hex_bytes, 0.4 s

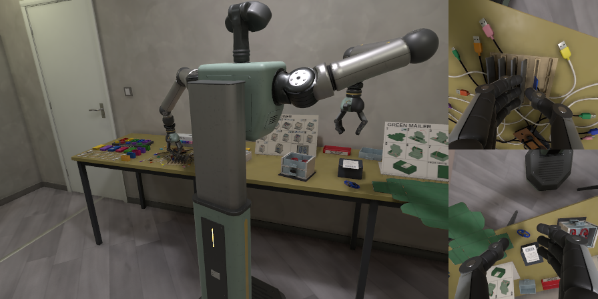R 536 331 1157, -1 100 -1, -80 0 60, 48, tips 0 -34 145, 23 31 147, 0 32 147, -23 32 147. L -351 601 1711, 10 99 -1, -98 10 14, 5, tips 0 12 145, 23 -10 146, 0 -10 146, -23 -10 146. Base. Camera 659, -1 32 95, 100 4 0

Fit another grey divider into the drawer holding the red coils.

8008008008008008009F78008008008008008008008008008008008007F47CD87E800800800F4C800800800800800800800800800800800800800800800
